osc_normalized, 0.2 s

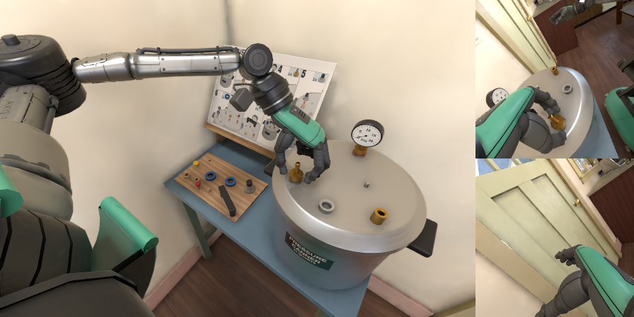R 365 -452 282, 96 22 -16, 23 -97 6, 96, tips 15 -12 123, 21 106 124, 4 106 125, -13 107 122, -28 104 102. L 411 156 285, -14 -3 -99, -24 97 1, 35, tips 15 -22 124, 23 -72 126, 7 -72 126, -10 -40 66, -21 -39 59. Base. Head 38 38. Camera 119 53 608, 55 48 -68, 61 -79 -7

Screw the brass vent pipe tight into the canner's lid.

[0.000, 0.000, 0.000, 0.000, 0.000, 0.000, -1.00, 0.000, 0.000, 0.000, 0.000, 0.000, 0.000, 0.000, 0.000, 0.000, 0.000, 0.000, 0.000, 0.000, 0.000, 0.000, -0.003, 0.006, 0.001, -0.006, -0.005, 0.558, 0.28, 0.000, 0.000, 0.000, 0.000, 0.000, 0.000, 0.000, 0.000, 0.000, 0.000, 0.000, 0.000, 0.000, 0.000, 0.000, 0.000, 0.000, 0.000, 0.000, 0.000]
